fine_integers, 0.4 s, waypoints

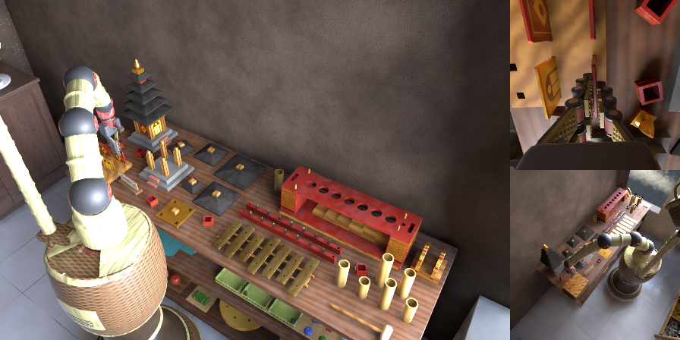R 595 399 86, 0 0 -100, 98 -18 0, 4. Base. Camera -657 -854 1422, 68 29 -67, 37 -93 -2
59549,39937,8645,-24152,-20068,6,429,0,0,0

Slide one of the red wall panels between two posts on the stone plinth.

59625,38239,17685,-26407,-17019,-45,8,5,1,-1
